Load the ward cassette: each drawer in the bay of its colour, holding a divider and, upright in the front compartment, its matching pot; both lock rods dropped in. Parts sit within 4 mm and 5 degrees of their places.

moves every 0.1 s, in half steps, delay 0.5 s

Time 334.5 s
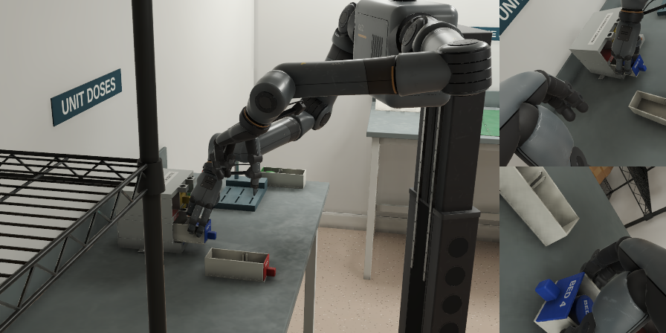C518 R466670654468595507480500402052t518511624i527580624m506580625r486542556e547612736 L494610580499600498574499433072t517498624i528409625m506409624r487460566e597547548

R498498500499500494500
R498498502499500494500
R498498502499500494500
hold
R500500500500500498500
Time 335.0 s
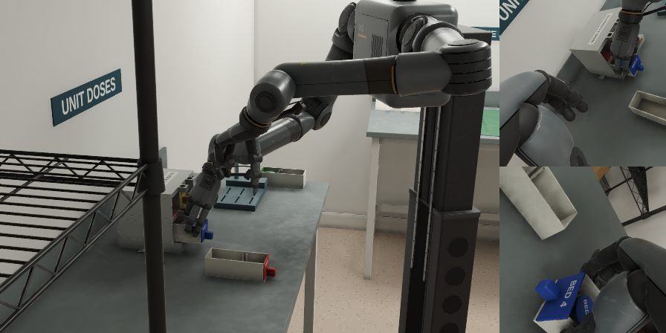C518 R465670654467594507479500402052t517511624i527580624m506580625r486542556e547612736 L494610580499600498574500433072t517498624i528409625m506409624r487460566e597547548

hold
hold
Rt501519498i500490499m500490498
Rt500507500i500497500m500497500
Rt500499500i500501500m500501500
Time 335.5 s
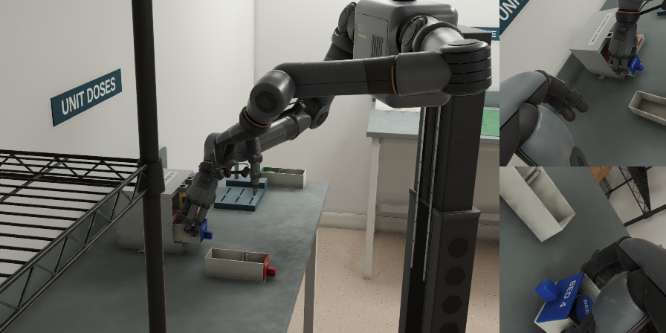C518 R464670654471596506480500402052t517511624i527580624m506580625r486542556e545611736 L494610580499600498574499433072t517498624i528409625m506409624r487460566e597547548

Rt500499500m500501500
Rt500499500i500502500m500502500
Rt500498500i500502500m500502500
Rt500495500i501506500m500506500r500499502
Rt500493500i501508500m500508500r500499505
Rt500495500r500500506
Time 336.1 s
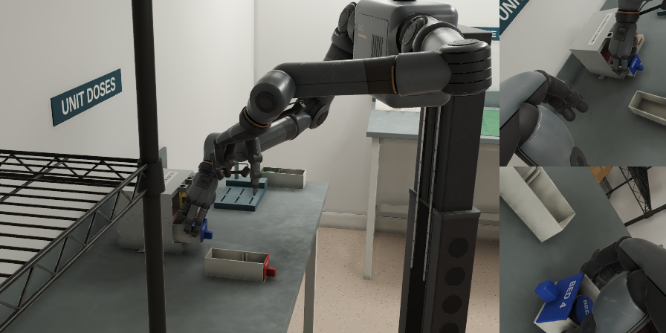C518 R464670654471596506479500402054t517510624i527581625m506581625r486542556e544611735 L494610580499600498574500433072t517498624i528409625m506409624r487460566e597547548

Rr500499505
R504500500r500499505
R518502498r500499504e516508498
R537506494498500498500e530514501
R557508488t500501500r500500502
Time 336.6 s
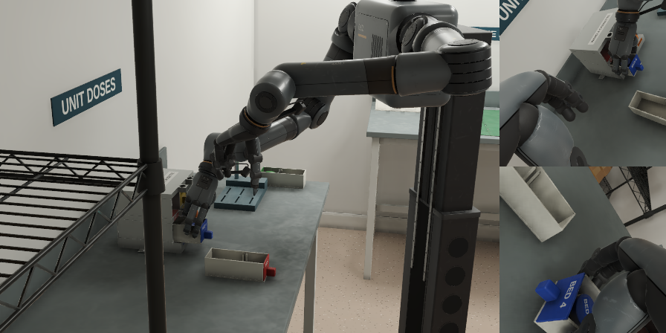C518 R464670654471596506479500402063t517506624i527585625m506586625r487542557e544611735 L494610580499600498574500433072t517498624i528409625m506409624r487460566e597547548

R570508485498500498500
R559506490498500498500
R544508498
R526514521500498498500
R514516542
